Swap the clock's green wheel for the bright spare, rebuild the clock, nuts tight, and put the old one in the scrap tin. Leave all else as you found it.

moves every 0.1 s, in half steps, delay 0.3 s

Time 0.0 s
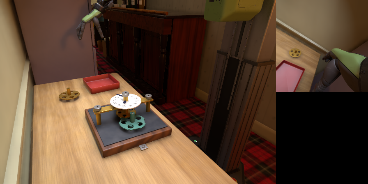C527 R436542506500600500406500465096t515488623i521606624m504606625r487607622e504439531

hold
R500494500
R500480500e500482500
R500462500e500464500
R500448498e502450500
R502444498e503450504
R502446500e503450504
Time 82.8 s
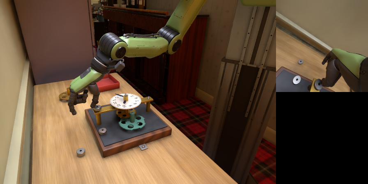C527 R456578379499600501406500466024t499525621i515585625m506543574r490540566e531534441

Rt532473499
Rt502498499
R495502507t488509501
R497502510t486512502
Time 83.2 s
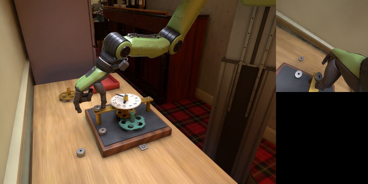C527 R460578382500600500405501468047t523502624i515585625m506543574r490540566e533535444

Rt489509501
hold
R503496492
R505494489498498500500
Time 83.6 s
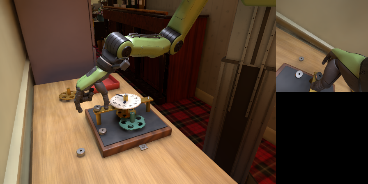C527 R460578382500600500405500470046t521503624i515585625m506543574r490540566e533535445

R505486489
R503480494500500500500
R501476496
R500476498500502500500
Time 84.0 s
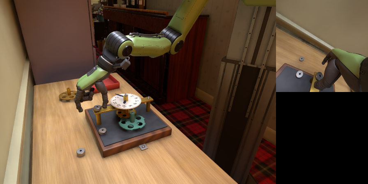C527 R461577382500600500405500469042t515507625i515585625m506543574r490540566e533535445

R500476500500502500500
R500478502500502500500
R500486500500502500500
hold
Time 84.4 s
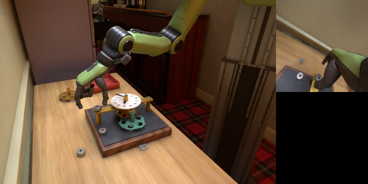C527 R461572381500600500405500470042t515508625i515585625m506543574r490540566e532535445

hold
hold
hold
hold
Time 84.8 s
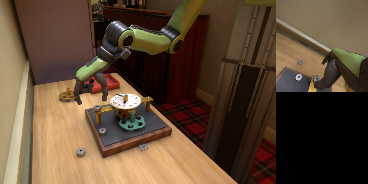C527 R461569381500600500404500471042t515508625i515585625m506543574r490540566e531534445

R502500498
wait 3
Rt500507500i500492500
Rt500511500i500489500
Ri500494500
Rt500502500i500495500
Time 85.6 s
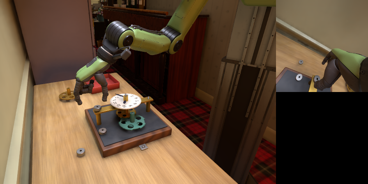C527 R461569381500600500404500471042t515508625i515585625m506543574r490540566e532534444

Rt500502500
Rt500498500i500499500
Rt501510499i501490499m500500499r500500499
R500500500t500503500i500499500m500500501r500501500
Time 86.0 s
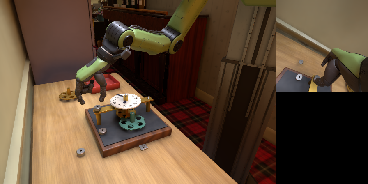C527 R461570381500600500404500471028t515517625i515576625m506543574r490540566e532534444

R502502502t501511498i501489498m500500499r500500499
R507502505500498500500t499498500i499504500m500500501r500500501
R513502508
R519504512500500500500
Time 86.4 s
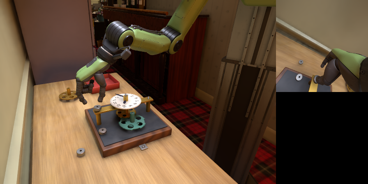C527 R461570381500600500404500471020t516522624i516570625m506543574r490540566e532534444

R517504512
R509502507
hold
hold
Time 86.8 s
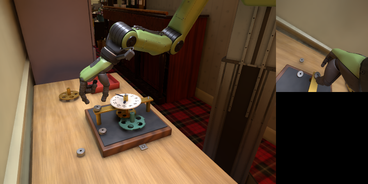C527 R464570383500600500404500471023t515520624i515573625m506543574r490540567e533535447

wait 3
R500498502
hold
R500500500
hold
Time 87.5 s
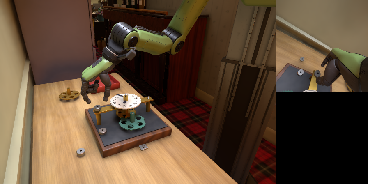C527 R465570383500600500404500471023t515520624i515573625m506543574r490540567e534536448

hold
R500508500
R500518500500498500500
R500526500
R500526500500496500500
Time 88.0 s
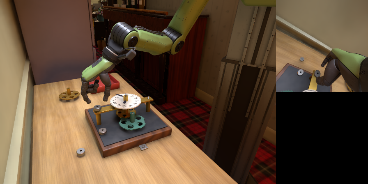C527 R465570383500600500404500471023t515520624i515573625m506543574r490540567e534536448

R500526500
R500522500500498500500
hold
R500504500
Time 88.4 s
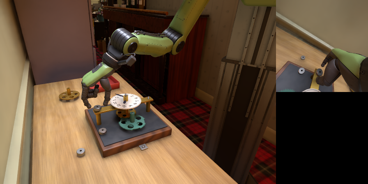C527 R465576383500600500405500469023t515520624i515573625m506543574r490540567e535536448

hold
hold
R496498499t500491500i500509500
R492496497t500488500i500512500
R490496497
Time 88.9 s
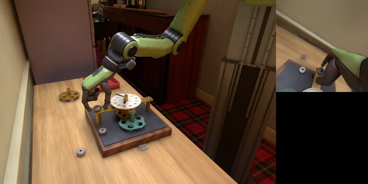C527 R464578383500600500405500468023t515520624i515573625m506543574r490540567e535536448

R492498497500502500500
R492500499
R494500499
R494500499
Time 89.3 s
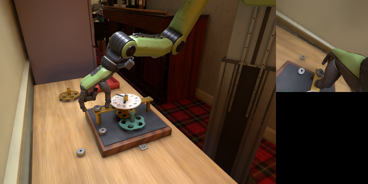C527 R463577383500600500405500469040t515509624i515585625m506543574r490540567e535536447

R494498497
R492498497
R492500497
R484500496500502500500
